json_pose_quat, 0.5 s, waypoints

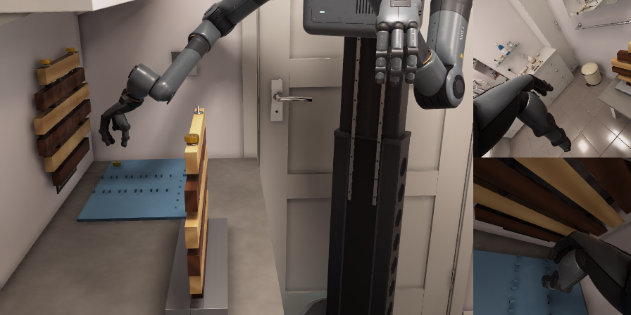R 366 -626 162, 0 0 -100, 10 -99 0, 36, tips 17 21 123, 26 73 124, 6 74 124, -13 41 67. L 509 216 464, 0 0 -100, -94 -33 0, 96, tips 17 13 122, 29 -106 123, 6 -107 125, -18 -107 121. Camera 1424 490 627, -79 -51 -33, -54 84 -2
{"right": {"position": [0.366, -0.626, 0.162], "rotation": [0.002, -0.999, -0.051, 0.002], "gripper": 0.036, "thumb": [0.017, 0.021, 0.123], "index": [0.026, 0.073, 0.124], "middle": [0.006, 0.074, 0.124], "ring": [-0.013, 0.041, 0.067]}, "left": {"position": [0.509, 0.216, 0.464], "rotation": [0.001, -0.816, 0.579, 0.001], "gripper": 0.096, "thumb": [0.017, 0.013, 0.122], "index": [0.029, -0.106, 0.123], "middle": [0.006, -0.107, 0.125], "ring": [-0.018, -0.107, 0.121]}}

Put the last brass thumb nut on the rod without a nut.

{"right": {"position": [0.246, -0.762, 0.090], "rotation": [0.002, -1.000, 0.004, 0.001], "index": [0.026, 0.072, 0.124], "middle": [0.006, 0.073, 0.124]}}
